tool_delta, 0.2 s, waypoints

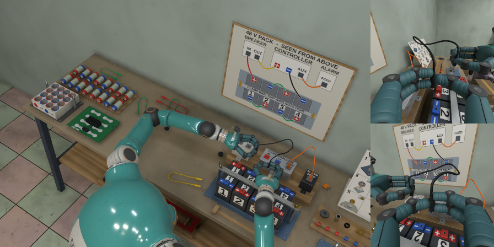R 420 1323 1030, 25 11 96, 97 -1 -25, 3, tips 0 -12 127, 12 8 130, -12 9 130. L 381 1331 1105, 92 13 -36, -36 1 -93, 3, tips 0 12 129, 12 -6 130, -12 -9 132. Base. Camera 1603, 4 73 68, 100 -5 0

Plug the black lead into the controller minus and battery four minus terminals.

R496508500501500500497t500520484i500481487m500481488 L498493508501500501497t500477482i500519486m500522484 B500500500
